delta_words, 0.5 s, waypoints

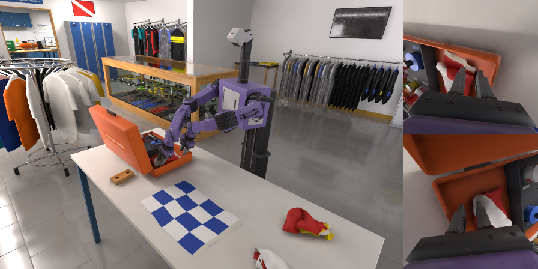R -232 709 1172, -39 90 21, -56 -41 72, 26. L -106 708 1296, -32 90 28, 59 42 -69, 26. Base. Camera 776, 1 41 91, 100 -2 0

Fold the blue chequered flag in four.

R right 63 up 99 near 23 tipaway 0 L right 62 up 98 near 23 tipaway 0 B500500500
